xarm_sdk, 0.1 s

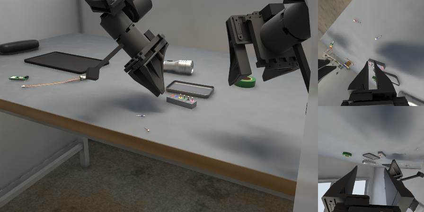R 630 -69 911, 45 68 -57, -84 54 -2, 75. L 595 125 848, 36 -60 -72, 17 79 -58, 16. Camera 101 -252 1085, 73 55 -40, 61 -79 3
right.set_servo_cartesian([630.0, -68.5, 911.3, -177.7, 55.0, -120.7])
right.set_gripper_position(850)
left.set_servo_cartesian([595.1, 124.7, 848.4, -140.9, 22.7, -174.7])
left.set_gripper_position(181)

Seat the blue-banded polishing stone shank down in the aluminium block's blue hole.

right.set_servo_cartesian([629.8, -68.4, 911.1, -177.7, 55.0, -120.7])
left.set_servo_cartesian([581.4, 126.2, 846.7, -147.5, 32.9, -189.5])
